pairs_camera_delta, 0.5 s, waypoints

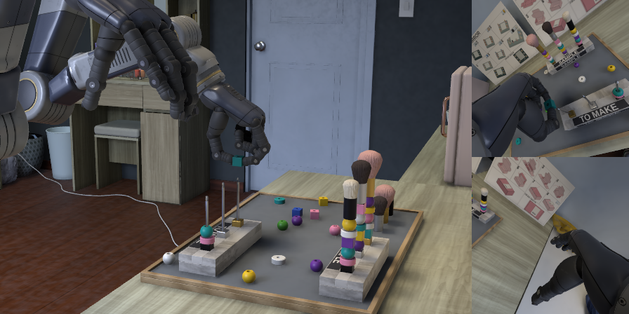R -103 -57 708, -1 98 22, 92 9 -37, 96, tips 15 -12 123, 21 106 124, 4 106 125, -13 107 122, -28 104 102. L 5 16 1104, -1 98 22, -96 -7 28, 4, tips 18 -34 106, 18 -61 108, 6 -45 66, -10 -41 59, -22 -41 53. Base. Camera 1198, 1 -98 -22

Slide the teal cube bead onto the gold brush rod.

R: position x=+0 y=+0 z=+0 | L: position x=+0 y=+42 z=+9 grip=-4 thumb thumb_x=+0 thumb_y=-3 thumb_z=-1 index index_x=+1 index_y=+4 index_z=-2 middle middle_x=+0 middle_y=+0 middle_z=+0 ring ring_x=+0 ring_y=+0 ring_z=+1 little little_x=+1 little_y=+1 little_z=+1 | base forward=+0 left=+0 turn_left=+0.0
